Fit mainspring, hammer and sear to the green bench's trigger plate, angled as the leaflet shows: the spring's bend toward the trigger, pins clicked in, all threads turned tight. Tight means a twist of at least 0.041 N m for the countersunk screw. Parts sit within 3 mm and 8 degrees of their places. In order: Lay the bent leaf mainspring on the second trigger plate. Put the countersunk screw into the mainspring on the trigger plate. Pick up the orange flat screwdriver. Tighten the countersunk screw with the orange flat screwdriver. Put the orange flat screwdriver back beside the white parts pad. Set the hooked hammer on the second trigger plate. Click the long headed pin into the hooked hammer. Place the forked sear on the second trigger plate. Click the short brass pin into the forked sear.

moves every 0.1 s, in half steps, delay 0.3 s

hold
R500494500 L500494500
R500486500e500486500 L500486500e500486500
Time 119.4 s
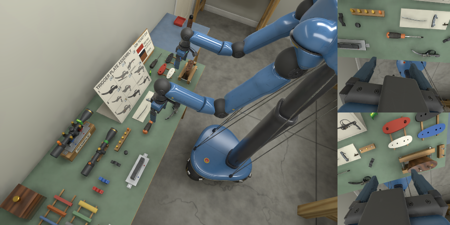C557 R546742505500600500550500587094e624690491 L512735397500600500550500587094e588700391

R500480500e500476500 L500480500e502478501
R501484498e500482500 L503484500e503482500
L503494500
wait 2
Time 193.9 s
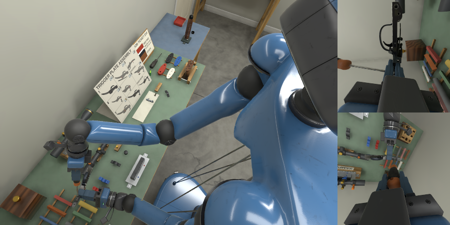C557 R436703303483593468519471406033e518678341 L428747295401491513488595471007e542705256

hold
R500500500496526492500
R500500500492554481500 L500498500502496501500
R500500497489574474500 L498496499502494504500
R500500497487590470500 L497496500502494504500
R501500498487598467500 L499496502500492503500
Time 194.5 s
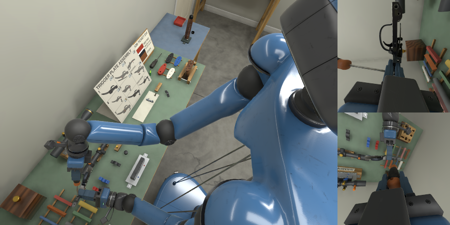C557 R436703304483593468510469405033e518678341 L428747295401492513488595471007e542705256

R500498500486598466500 L499496502500492503500
R498498499486598466500 L500496500502492504500
R500500497486598466500 L500498500502492504500
R501500498487598467500 L500498500500494503500
R500500500487598467500 L498496499500494503500
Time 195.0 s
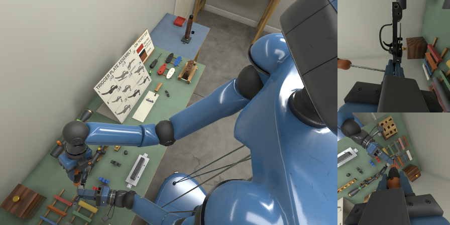C557 R435703303484594471429469437033e517676339 L427747295401489506488595471007e540705257

R500500500486598466500 L498496499502492504500
R500500500487600467500 L499496502502492504500
R500500500488598466500 L499498502500494503500
R500500500486598466500 L498496499500492503500
R502502501486598466500 L500496500500492503500
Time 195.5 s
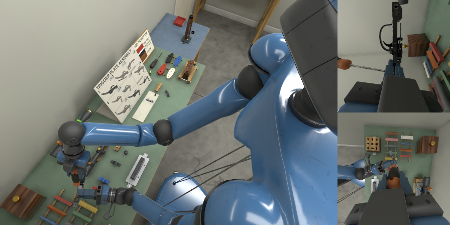C557 R435703303488595472404495526033e515674339 L427747294401486499487595471007e536705260

R502500501486598466500 L499496502502494504500
R502500501487598467500 L499496502502492504500
R500502500486600466500 L500496500500492503500
R502502501486600466500 L498496499500494503500
R502500501487598467500 L498496499502492504500
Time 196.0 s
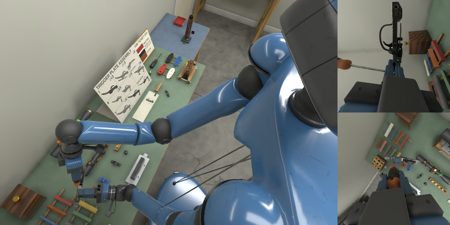C557 R435703303491595470468526591033e514673340 L426747295402484492487595471007e533705262

R502502501487598467500 L500496500502492504500
R502502501486598466500 L500496500500492503500
R502500501486600466500 L500496500500492503500
R503500500488598466500 L500496500500494503500
R503502500487598467500 L498496499500494503500
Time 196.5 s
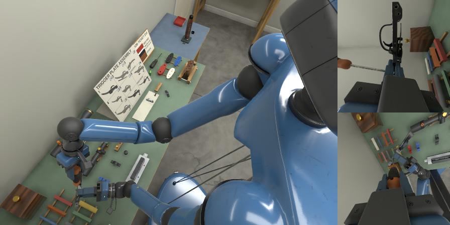C557 R435703304491594466563532571033e514674341 L426747294403482484487595471007e529704266

R503502500487598467500 L498496499502492504500
R503502500487598465500 L500496500502492504500
R503502500487600465500 L500496500500492503500
R504502498487600467500 L498496499500492503500
R504500498489590469500 L498496499500494503500
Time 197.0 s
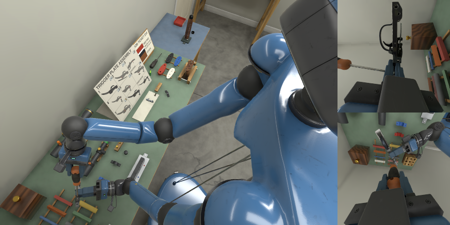C557 R435704304487592464598508484033e516676342 L426747294405480477487595471007e525703270

R504500498493556480500 L500496500500496503500
hold
hold
R501502498
hold
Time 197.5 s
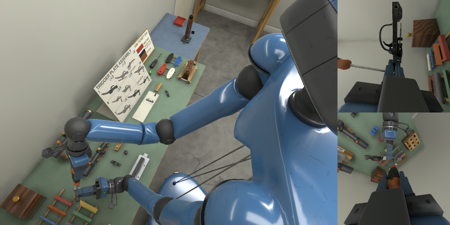C557 R435703304484593466555480419033e518678341 L425746294407478471487595471007e521701274

R503500500
R503494502502494501500
R504488505502488504500
R502490504502484504500 L503500500500504500500
R499496502502476507500 L503502500500506497500
R497500500508444519500 L503500500500508497500
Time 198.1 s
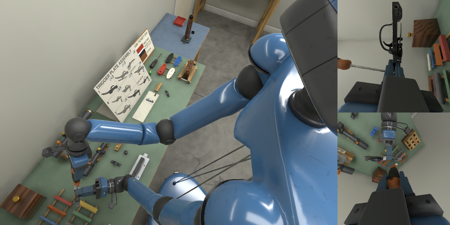C557 R436703304483593466555480419033e518678341 L425746294407478471486595471007e521701274

R498500499511410531500 L503498500498508499500
R500498500513396535500 L503498500498508499500
R500498500515392537500 L502498501500508497500
R502498501515392537500 L502498501500508497500
R502498501512392537500 L503500500498508499500
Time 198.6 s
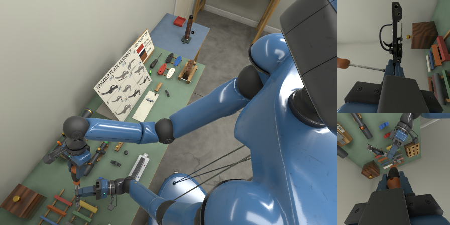C557 R435703304486593465587495451033e517677342 L426746294405479477487595471007e525703270

R500498500512392537500 L504500501500508500500
R500498500515392537500 L503498502501508498500
R498498499515392537500 L503498500500508497500
R498498499515392537500 L503498500500508497500
R501498498515392537500 L503498500500508497500
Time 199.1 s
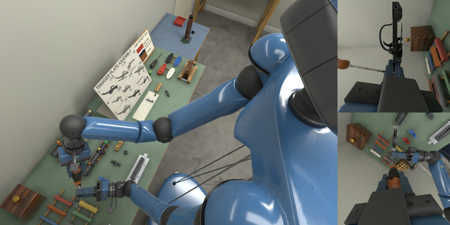C557 R435702305490593465582528550033e515675342 L426747294403481484486595471007e529704266

R501498498515392537500 L502498501498508499500
R500498497514390538500 L502500501498508499500
R500498497514390538500 L503500500500506497500
R502498497515392537500 L503498500500508497500
R504496498515392537500 L503498502501508498500
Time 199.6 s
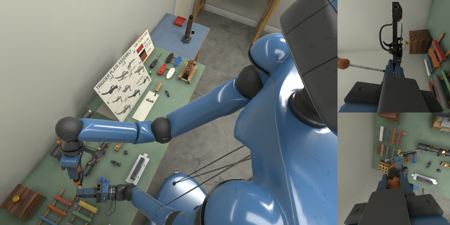C557 R435702304492595469486529595033e513673340 L426747295402484492487595471007e533705262

R504498498515392537500 L504500501501508498500
R506500499515392537500 L503498500498508499500
R504500501515392537500 L502498501498508499500
R504498501515392537500 L502498501500508497500
R506498499515392537500 L503498500500506497500
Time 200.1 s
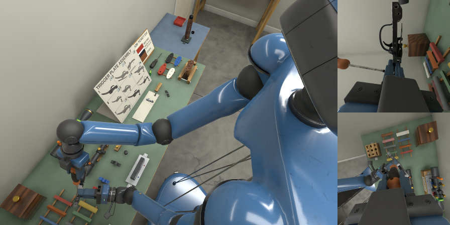C557 R435702304488595472406498533033e515674339 L427747295401486500487595471007e536705259

R506500499514392538500 L503498500500508497500
R506500502513392535500 L503498500500508497500
R505500504515392537500 L503500500500508497500
R505500504515390537500 L502498501501508498500
R504502505512398534500 L503498500500506500500
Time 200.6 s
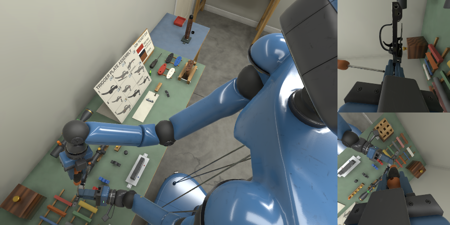C557 R436702304483594471430468436033e518677339 L427747295401489507488595471007e540705257

R502500504507438520500 L503498500500504500500
R502500501502480507500
R502498501 L500498500500500500500
hold
hold
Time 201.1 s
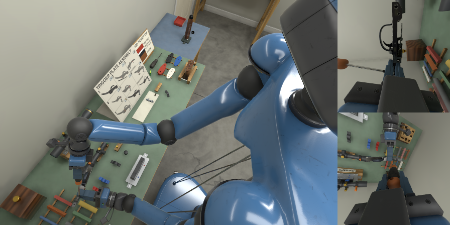C557 R437703305483593467517470406033e519679341 L428747295401491514487595471007e542705256

L502498501
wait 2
R495498496
R492498494
R495500496
R498502499
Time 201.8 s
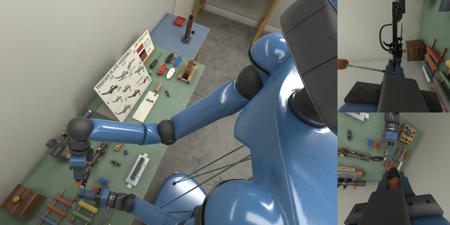C557 R437703305483593467518470406033e519679341 L428747295401491514488595471007e542705256

R498500499
R496498499
R494498498
R497498498500500503500
R503498500
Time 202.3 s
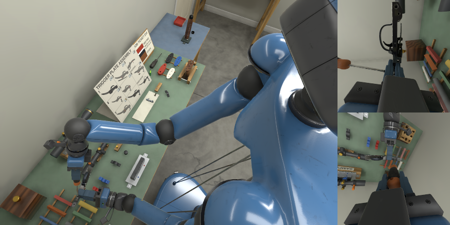C557 R436703304484593467518470406033e518677341 L428747295401491514488595471007e542705256

R507500500
R509502502
hold
R503500500
R497500498
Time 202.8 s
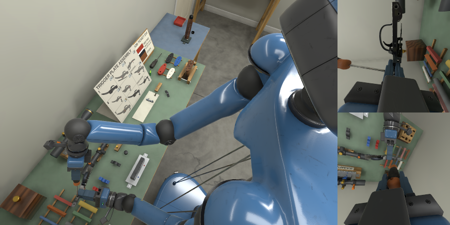C557 R436703304483593468518471406033e518678341 L428747295401491514488595471007e542705256

hold
hold
hold
hold
hold
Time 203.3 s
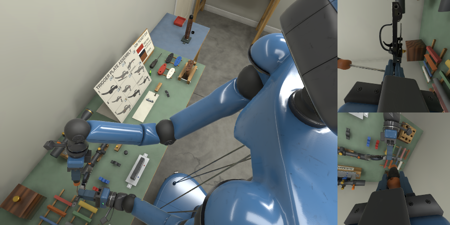C557 R435703304483593468518471406033e518678341 L428747295401491514488595471007e542705256

R501500498496526492500 L500498500502498501500
R501500498492554481500 L500498500502496501500
R500500497489576474500 L500496500502492504500
R500498497489590469500 L497496500502490504500
R498498499487598467500 L497496500502492504500
R501500498486600466500 L498496499500492503500
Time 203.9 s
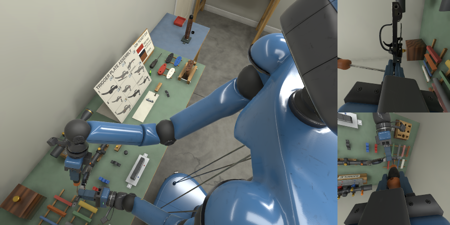C557 R436703303483593469489467406033e518678340 L428747295401491511488595471007e542705256

R501500498486600466500 L500498500500490503500
R500500500486600466500 L500498500502490504500
R500500500486600466500 L498496499501490506500
R500500500486600466500 L498496499502490504500
R500500500486600466500 L499496502502492504500
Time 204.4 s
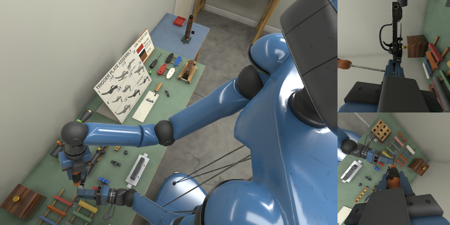C557 R435703303485595472411475462033e517676339 L427747295401488502488595471007e538705258

R500500500487600467500 L499496502502492504500
R500500500486600466500 L500496500500490503500
R500500500486600466500 L498496499500490503500
R500500500486600466500 L498496499501490506500
R499500502486600466500 L499496502502490504500
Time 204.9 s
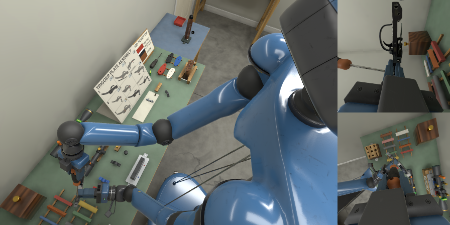C557 R435703303489595472417506555033e515674339 L427747294401485493487595471007e534705262

R499500502486600466500 L499496502502492504500
R500502500487598467500 L500496500502492504500
R502502501487600467500 L498496499502490504500
R502500501486600466500 L498496499499490504500
R502502501487600467500 L498496499499490504500
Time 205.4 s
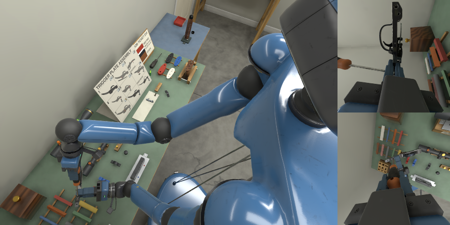C557 R435703304492595469502532595033e514673340 L426747294403482484487595471007e529704266

R503502500487600467500 L500498500502490504500
R503502500486600466500 L498496499502490504500
R503500500487594467500 L498496499500492503500
R503500500492558481500 L500496500500496503500
hold
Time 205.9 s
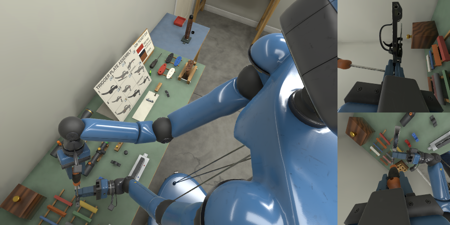C557 R435704304489593465586526544033e515674341 L425747294406479474487595471007e524702271

hold
R503500500500500500500
hold
R500502500500504497500 L502498501
R500502500496520492500
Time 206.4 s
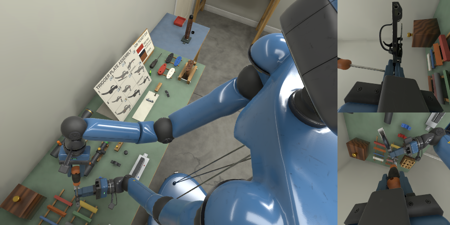C557 R435703304488593464598517510033e516676342 L425746294407478471486595471007e521701274

R503500500495536486500
R503500500494544485500
R503500500494546485500
R503500500495548484500
R501500498493548482500
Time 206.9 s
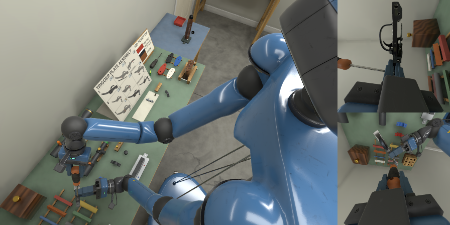C557 R435704304487593465599510491033e516676342 L425747294407478471486595471007e521701274

R501500498492546484500
R501500498494544485500
R501500498494546485500
R503500500495546484500
R504500498495546484500
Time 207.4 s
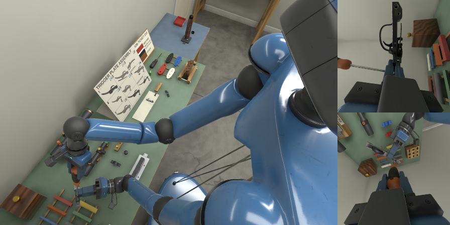C557 R435704304485592465585494448033e517677342 L425747294407478471486595471007e521701274

R502500497494542485500
R501500498497526490500
hold
hold
R503494502499494502500
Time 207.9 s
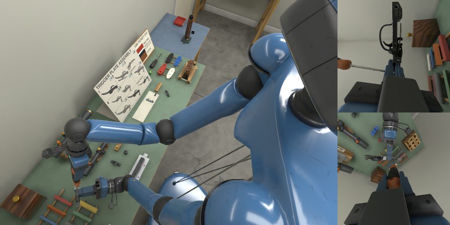C557 R435704304484593466555480419033e518678341 L425747294407478471487595471007e521701274

R504486505500488503500
R502488504502484504500 L503498500500504500500
R499496502504476508500 L503498500500506497500
R498502499507444520500 L503498500500508497500
R498500499511410531500 L503500500498508499500
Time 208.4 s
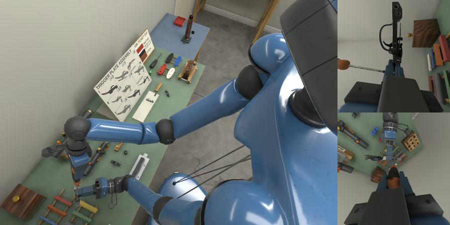C557 R436702304484593466559481421033e518677341 L425746294407478472486595471007e521701274

R500498500513396535500 L502500501498508499500
R499498502515392537500 L502498501500508497500
R500500503515392537500 L502498501501508498500
R502498501515392537500 L503500500501508498500
R503498500515392537500 L504498501498508499500
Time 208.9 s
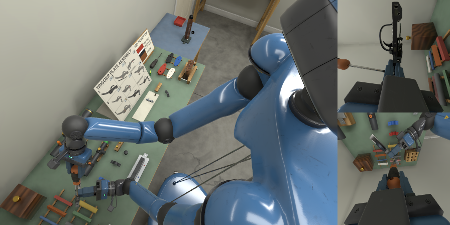C557 R435702304487593464598506480033e516676342 L426747294404480479487595471007e526703269

R501498498515392537500 L504498501498508499500
R498498499515392537500 L503498500500508497500
R498498499513390535500 L502498501500508497500
R500498497513390535500 L502500501500508497500
R500498497514392538500 L502498501501508498500
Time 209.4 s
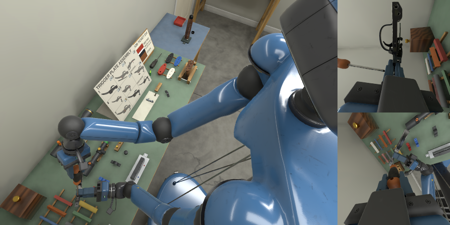C557 R435702304490594467559532574033e514674341 L426747294402482487487595471007e530704265

R501498498514392538500 L503498500498506499500
R501498498515392537500 L503498500498506499500
R501496498515392537500 L503498500500508497500
R501496498515392537500 L503498500500508497500
R504498498515392537500 L504500501501508498500
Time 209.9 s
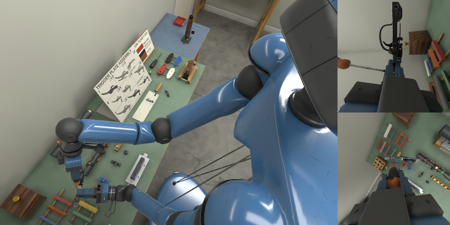C557 R435702304491595470455523586033e514673340 L427747295401485494487595470007e534705262

R506500499515392537500 L502498501501508498500
R506500499515392537500 L502498501498508499500
R506500499515392537500 L503498500498508499500
R504498501515390537500 L503500500500508497500
R504498501514392538500 L503500502500508497500
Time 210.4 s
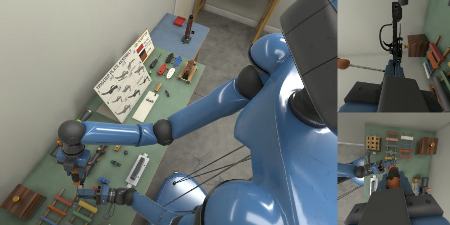C557 R435702304487595473401487503033e515674339 L427747295401487502487595471007e537705259

R506500502512392537500 L503498502500508497500
R506500502515392537500 L503498500500506497500
R505500504515392537500 L503498500501506498500
R505502506514398534500 L503498500501508498500
R504502505509438522500
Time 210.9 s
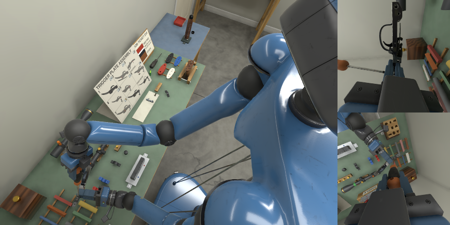C557 R436702304483594470457465417033e518677340 L428747295401490510488595471007e540705257

R502500501502480507500
L502500501500500500500
hold
L500498500
hold
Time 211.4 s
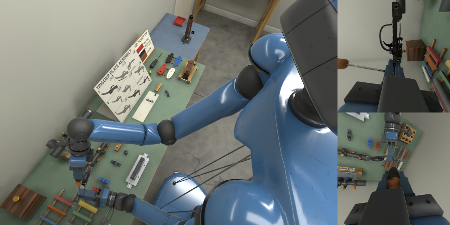C557 R437703305483593468518471406033e519679341 L428747295401491514488595471007e542705256

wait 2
R497498498
R492498497
R495500496500498500500
R498502499
R497500498
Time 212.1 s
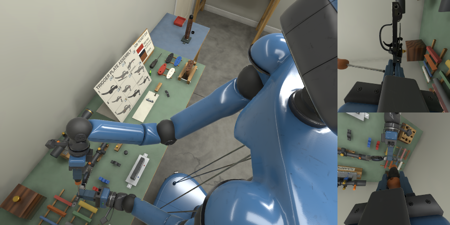C557 R436703304483593468518471406033e519678341 L428747295401491514488595471007e542705256

R494498498
hold
R498498499
R503500500
R507500500
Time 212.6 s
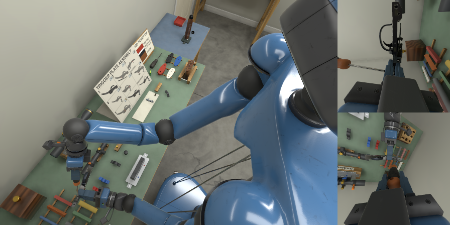C557 R435703304484593468519471406033e517677341 L428747295401492514488595471007e542705256

R509502502499500502500
hold
R503500500
R498500496
hold
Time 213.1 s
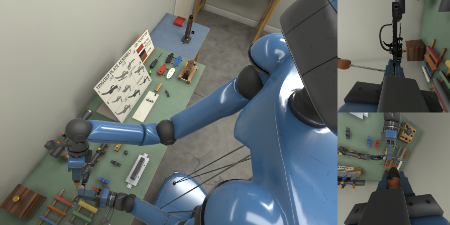C557 R436703304482593467519470406033e518678341 L428747295401491514488595471007e542705256

hold
hold
hold
R503500500496522492500
R501500498494542485500
R501500498493548482500
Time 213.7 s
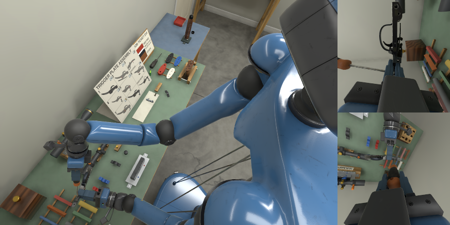C557 R435704303483593468519471406033e518678341 L428747295401492514488595471007e542705256

R501500498493550482500
R501500498492550484500
R500500500492548484500
R500500500493548482500
R501500498493550482500
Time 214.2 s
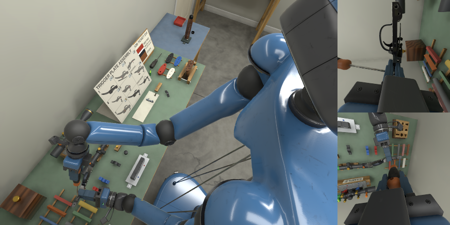C557 R436703303483594469481466408033e518677340 L428747295401492514488595471007e542705256

R501500498492550484500
R501500498492548484500
R500500497493548482500
R500500497493550482500
R501500498492550484500
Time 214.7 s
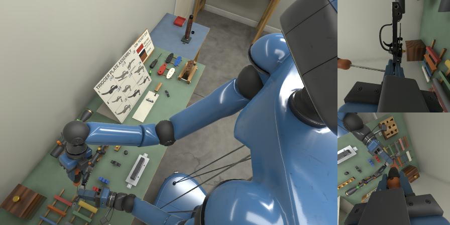C557 R435703303483594471436467430033e517677340 L428747295401492514488595471007e542705256

R500500500492548484500
R500500500492548484500
R500500500494546485500
R501500498494536488500
R501500498496524492500
